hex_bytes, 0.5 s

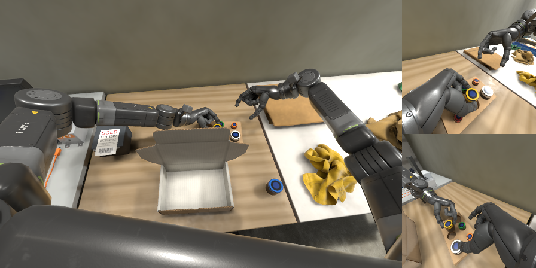R 170 509 439, -57 71 -42, -59 0 81, 42, tips 15 7 124, 15 86 126, 7 43 75, -10 40 66, -21 39 60. L 62 575 403, 71 63 -30, -40 1 -92, 20, tips 15 -22 124, 15 -69 125, 7 -45 63, -10 -42 56, -22 -42 51. Base. Head 8 57. Camera 1448, 0 84 54, 100 0 0

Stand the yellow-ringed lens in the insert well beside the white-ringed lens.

7FF8008008008008008F18008008008008008008008008008008008008008008007E282B9107C67ED80DF36800800800800800800800800800800800800800800800800800800800800
